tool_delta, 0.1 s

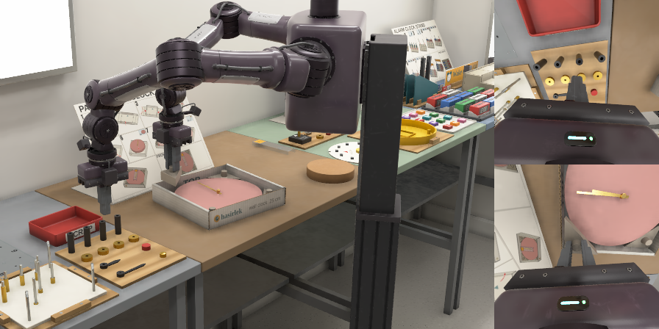R -203 693 1942, 0 100 0, 76 0 -65, 17. L -338 700 1641, 0 100 0, 81 0 59, 0. Base. Camera 802, 0 33 94, 100 -1 0

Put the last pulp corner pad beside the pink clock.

R500500504500500500483 L500500500 B500500500
